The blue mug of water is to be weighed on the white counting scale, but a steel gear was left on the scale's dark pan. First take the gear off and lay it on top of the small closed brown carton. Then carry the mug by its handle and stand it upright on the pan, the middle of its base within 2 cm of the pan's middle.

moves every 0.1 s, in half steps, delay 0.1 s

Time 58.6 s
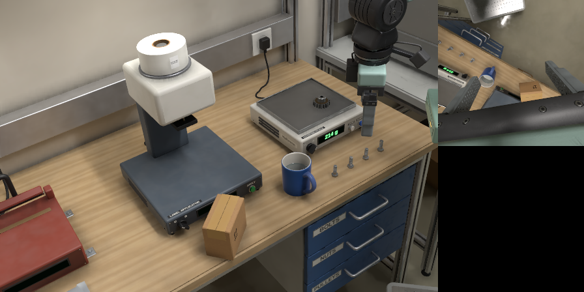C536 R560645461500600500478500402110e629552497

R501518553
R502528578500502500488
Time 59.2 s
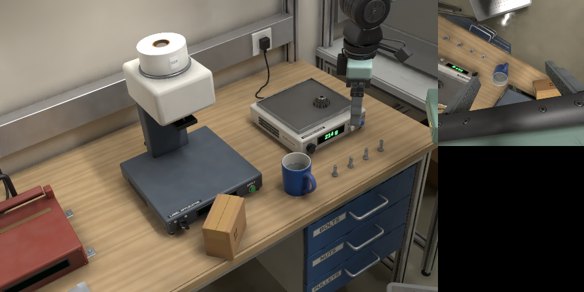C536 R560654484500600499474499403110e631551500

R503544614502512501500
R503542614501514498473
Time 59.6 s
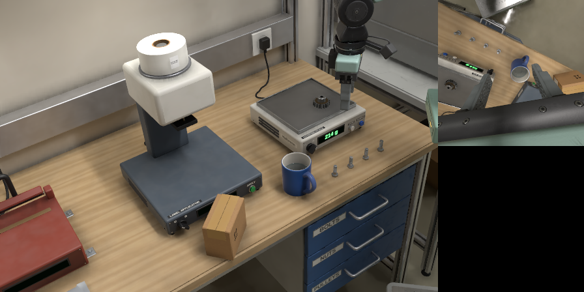C536 R560663506500600499466500406068e628552501

R500542614502514501500
R501540613502514501491
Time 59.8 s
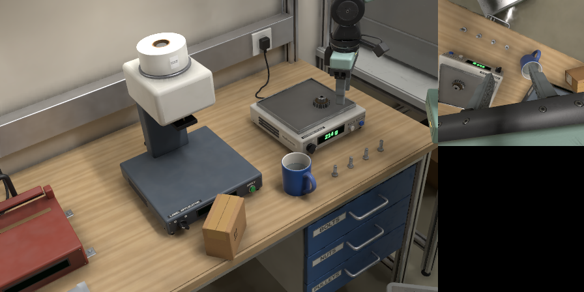C536 R560667518500600499461499408058e623552502

R499540612502514501500
R499542612502514501500
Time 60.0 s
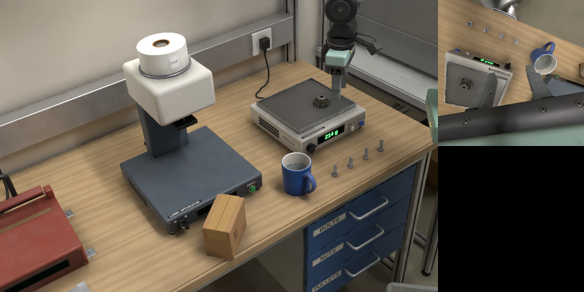C536 R560670526500600499458499409049e618553504

R499546612503514500500
R501546610503514500500
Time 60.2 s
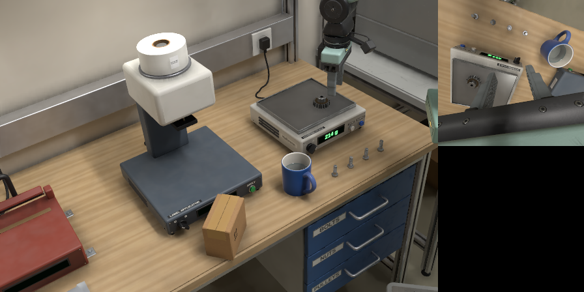C536 R560676540500600499453499412049e611554507

R501548610502514501500
R502552608500514500500
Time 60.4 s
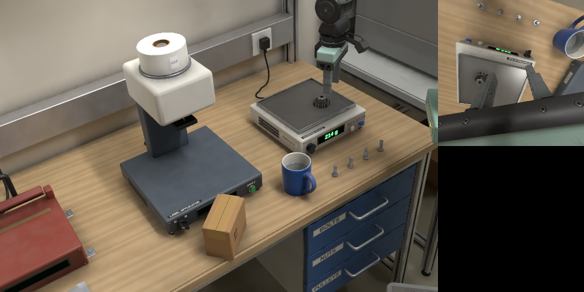C536 R560681551500600500448500414049e603557512

R501556606500510500500
R501560603502508501500
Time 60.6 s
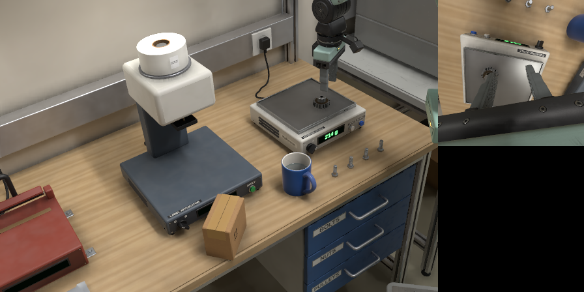C536 R560686562500600499444499417049e596561519

R501564593502506501500
R501570583
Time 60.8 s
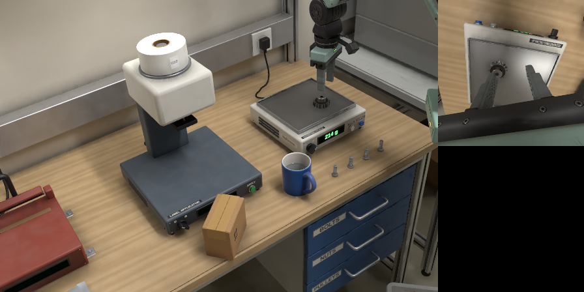C536 R560692573500600499443500418049e591565526

R502566558
R501554533
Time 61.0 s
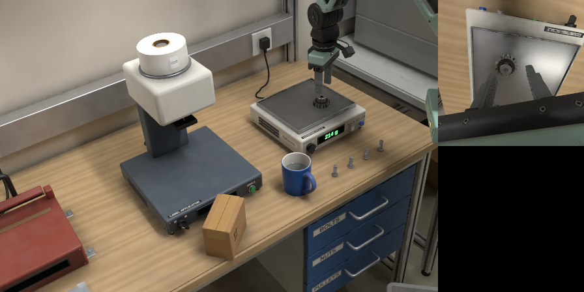C536 R560700581500600499442500419049e586571535

R500532513
R502512501
